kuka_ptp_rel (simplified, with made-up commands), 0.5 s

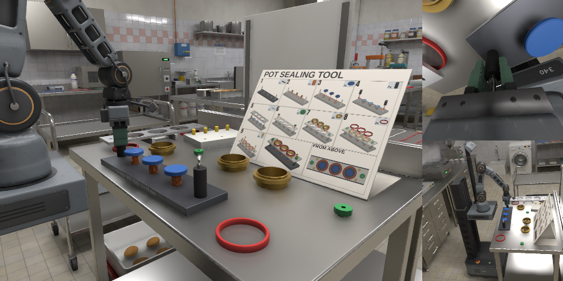R joints -12 3 142 0 36 31, 326 56 71, -1 0 -100, -33 -94 0, 25. Torso joints 519. Base. Camera 24 -754 273, 60 76 -24, 78 -62 -1

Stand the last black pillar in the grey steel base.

PTP_REL {A1 0.07, A2 0.19, A3 0.17, A4 0.02, A5 -0.42, A6 -0.07}
GRIP(40.4)
